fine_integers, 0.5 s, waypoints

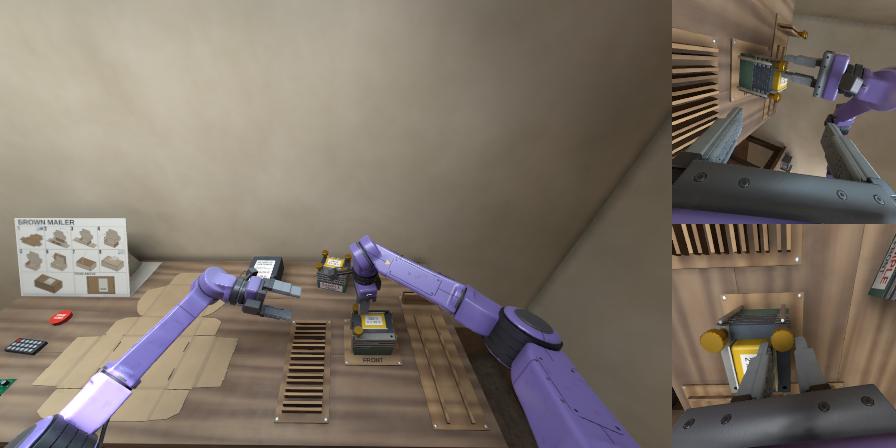R 566 -165 967, -1 0 -100, 100 -1 -1, 28. L 552 39 1037, -16 -93 -34, -6 -34 94, 94. Base. Camera 139 -15 1566, 82 -13 -56, -16 -99 0
56624,-16467,96734,-22343,-22011,71,2807,55231,3950,103686,19178,-1618,-1138,9395,0,0,0

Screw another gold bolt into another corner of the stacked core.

56072,-13533,96735,-22343,-21998,169,2806,55178,4012,103719,19153,-1633,-1146,9400,-29,0,-13
